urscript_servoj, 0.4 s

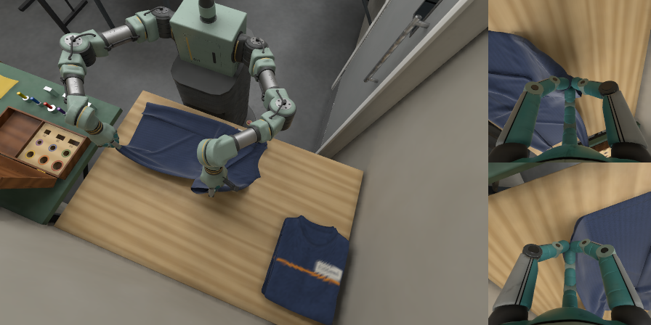R joints 104 30 -104 72 -110 105 53, 601 -215 910, 1 0 -100, -71 71 -1, 1, tips 0 -9 144, 7 5 143, -6 5 143. L joints 106 36 -92 73 -124 111 12, 633 274 994, 22 2 -97, 95 22 22, 4, tips 0 11 144, 8 -4 143, -8 -4 143. Torso joints 255. Base. Camera 777 414 1822, -32 -8 -94, -36 93 4
servoj([1.8223, 0.5222, -1.8179, 1.2646, -1.9159, 1.8330, 0.9190]) # right
rq_move(253) # right
set_thumb([0.000, -0.009, 0.144]) # right
set_index([0.007, 0.005, 0.143]) # right
set_middle([-0.006, 0.005, 0.143]) # right
servoj([1.8583, 0.6370, -1.6043, 1.2682, -2.1727, 1.9434, 0.2179]) # left
rq_move(248) # left
set_thumb([0.000, 0.011, 0.144]) # left
set_index([0.008, -0.004, 0.143]) # left
set_middle([-0.008, -0.004, 0.143]) # left
set_torso([0.255])
set_base([0.000, 0.000, 0.0000])

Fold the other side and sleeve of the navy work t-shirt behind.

servoj([1.8497, 0.5889, -1.8098, 1.4145, -1.9182, 1.8509, 0.9924]) # right
rq_move(255) # right
set_thumb([0.000, -0.003, 0.141]) # right
set_index([0.001, 0.000, 0.139]) # right
set_middle([0.001, 0.000, 0.139]) # right
servoj([1.9196, 0.7220, -1.6169, 1.4579, -2.1391, 2.0404, 0.2455]) # left
rq_move(255) # left
set_thumb([0.000, 0.006, 0.142]) # left
set_index([0.000, 0.000, 0.139]) # left
set_middle([0.000, 0.000, 0.139]) # left
